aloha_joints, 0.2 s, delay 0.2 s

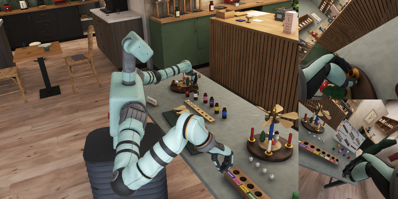R joints -20 75 67 110 125 -115 45, 320 -545 311, 0 0 -100, 100 -8 0, 0, tips 12 36 104, 18 44 105, 3 41 105. L joints 37 60 1 46 54 -69 47, 524 701 49, 1 0 -100, -64 -77 -1, 27, tips 13 -19 105, 18 -60 106, 3 -58 105. Torso joints 227. Base. Camera 86 -1211 928, 4 89 -45, 99 -9 -10
[0.642, 1.049, 0.024, 0.802, 0.937, -1.201, 0.814, 0.34, 0.013, -0.019, 0.105, 0.018, -0.060, 0.106, 0.003, -0.058, 0.105, -0.348, 1.310, 1.176, 1.920, 2.185, -2.014, 0.790, 0.00, 0.012, 0.036, 0.104, 0.018, 0.044, 0.105, 0.003, 0.041, 0.105, 0.227, 0.000, 0.000, 0.000]

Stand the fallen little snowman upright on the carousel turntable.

[0.637, 1.065, 0.037, 0.837, 0.955, -1.246, 0.833, 0.33, 0.013, -0.020, 0.105, 0.018, -0.059, 0.106, 0.003, -0.059, 0.105, -0.348, 1.309, 1.177, 1.920, 2.185, -2.014, 0.790, 0.00, 0.013, 0.040, 0.103, 0.018, 0.042, 0.104, 0.003, 0.040, 0.104, 0.227, 0.000, 0.000, 0.000]
